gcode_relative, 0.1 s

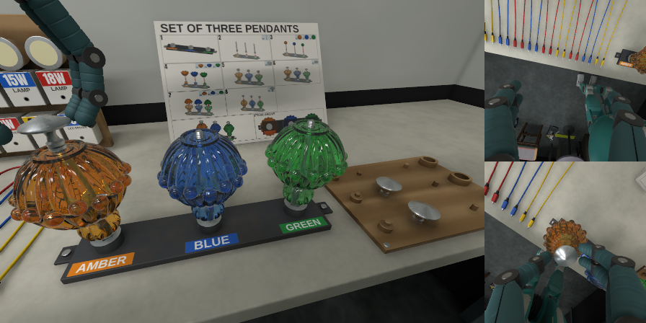R 406 87 182, 0 0 -100, 59 -81 0, 40, tips 0 -29 146, 12 28 147, -12 28 147. L 335 372 292, 0 0 -100, 7 -100 0, 126, tips 0 75 145, 12 -74 147, -12 -74 147. Base. Head -18 32. Camera 193 -27 242, 80 -26 -53, -31 -95 0

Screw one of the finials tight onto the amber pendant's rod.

T1 G91 G1 X-0.4 Y-0.3 Z-0.4 A0.0 B0.0 C11.8 S42.9
T1 M100 (thumb) 0.0 -1.0 0.1
